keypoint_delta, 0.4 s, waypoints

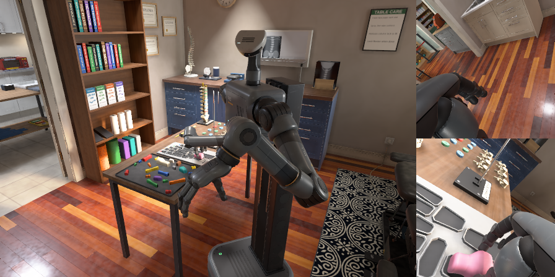R -59 781 1559, 1 100 3, 67 -3 74, 19, tips 16 22 123, 26 70 125, 6 45 63, -14 42 57. L -16 434 575, 0 100 0, 95 0 32, 96, tips 17 13 122, 29 -106 123, 6 -107 125, -18 -107 121. Base. Camera 833, 0 39 92, 100 1 0

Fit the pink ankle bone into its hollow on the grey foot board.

R498504501507498508490500482t503519495i498481495m500500500r500500500 L500500500 B500500500
